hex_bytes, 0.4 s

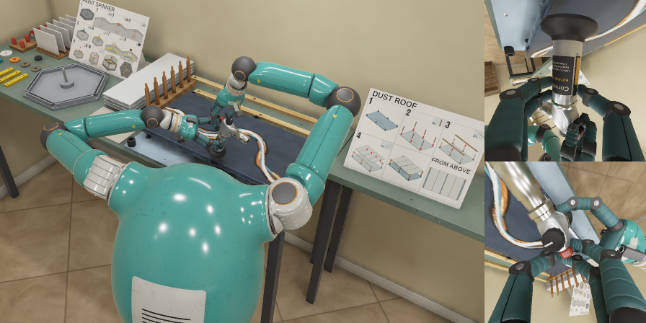R -41 886 1240, -29 93 24, -89 -16 -43, 0, tips 0 -12 144, 12 14 146, -12 -2 142. L -39 945 1227, 92 37 11, -1 -27 96, 32, tips 0 24 145, 12 -25 146, -12 -25 146. Base. Camera 2000, 2 65 76, 100 -3 0

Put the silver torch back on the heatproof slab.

800800800800800800C9280074A80E80086B8038008FF834800800800800800800DCD800800800800800800800800800800800800
